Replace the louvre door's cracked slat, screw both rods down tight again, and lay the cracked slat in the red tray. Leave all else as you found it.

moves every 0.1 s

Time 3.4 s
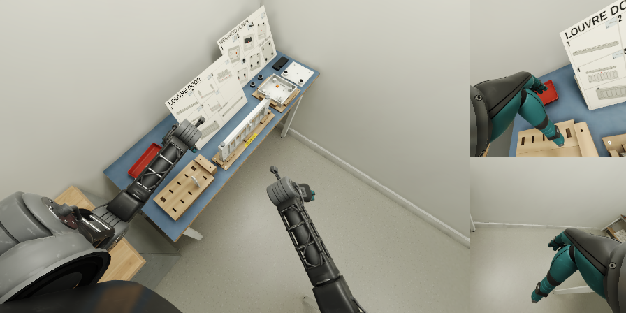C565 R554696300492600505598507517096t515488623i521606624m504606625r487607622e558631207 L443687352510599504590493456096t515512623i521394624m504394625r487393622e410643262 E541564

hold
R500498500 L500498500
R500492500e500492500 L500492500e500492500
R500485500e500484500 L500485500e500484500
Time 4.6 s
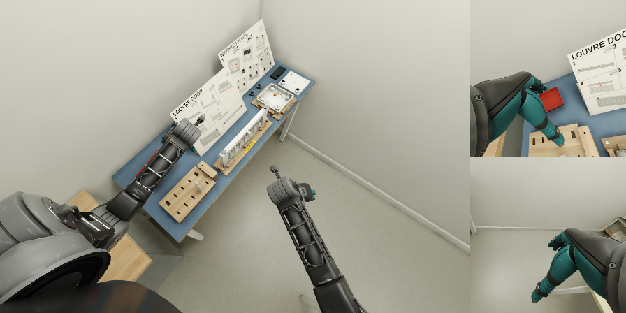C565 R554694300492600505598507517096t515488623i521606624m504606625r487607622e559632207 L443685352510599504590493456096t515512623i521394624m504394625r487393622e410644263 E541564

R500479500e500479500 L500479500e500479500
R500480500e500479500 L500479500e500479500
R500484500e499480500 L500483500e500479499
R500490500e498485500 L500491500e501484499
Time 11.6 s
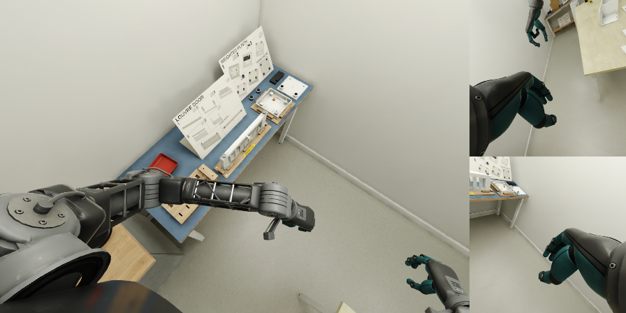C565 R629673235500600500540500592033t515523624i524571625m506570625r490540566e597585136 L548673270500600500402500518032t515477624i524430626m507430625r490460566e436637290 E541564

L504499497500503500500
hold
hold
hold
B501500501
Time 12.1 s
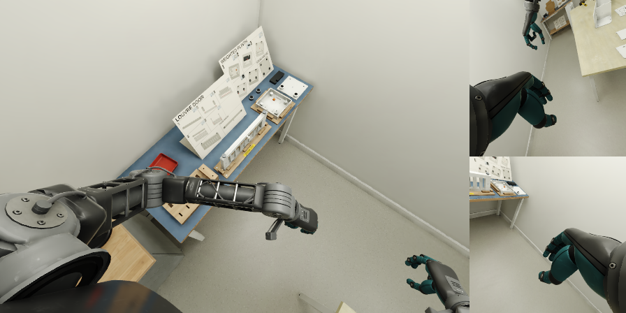C565 R629673235500600500540500592033t515523624i524571625m506570625r490540566e597585136 L549673270500600500402500521032t515477624i524430626m507430625r490460566e438637290 E541564

B502500506
B505500514
B509500523
B512500530
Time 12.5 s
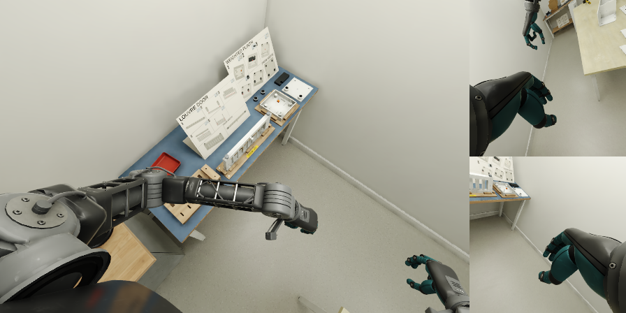C565 R629673235500600500540500592033t515523624i524571625m506570625r490540566e597584136 L549673269500600500402500521032t515477624i524430626m507430625r490460566e438636290 E541564

B515500537
B519500544
B522499551
B525497557
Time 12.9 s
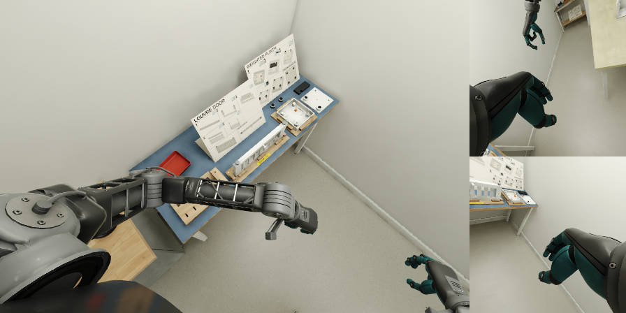C565 R629673235500600500540500592033t515523624i524571625m506570625r490540566e597585136 L549673270500600500402500521032t515477624i524430626m507430625r490460566e438637290 E541564

B527496563
B530495568
B532492572
B534490576
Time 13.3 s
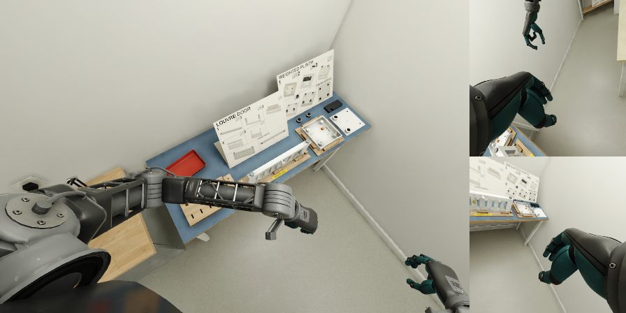C565 R629673235500600500540500592033t515523624i524571625m506570625r490540566e597585136 L549673270500600500402500521032t515477624i524430626m507430625r490460566e438637290 E541564

B536488579
B536485581
B536482583
B535480584
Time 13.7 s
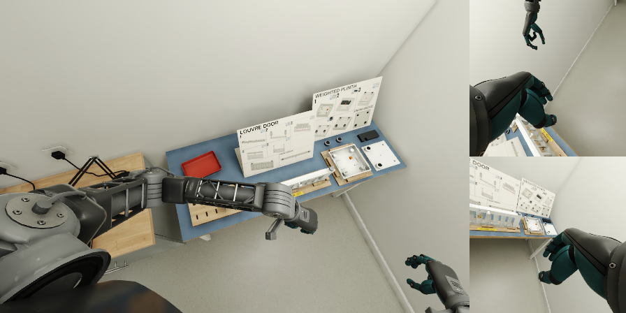C565 R629673235500600500540500592033t515523624i524571625m506570625r490540566e597585136 L549673269500600500402500521032t515477624i524430626m507430625r490460566e437637290 E541564

B534478584
B532476583
B529474581
B527473579
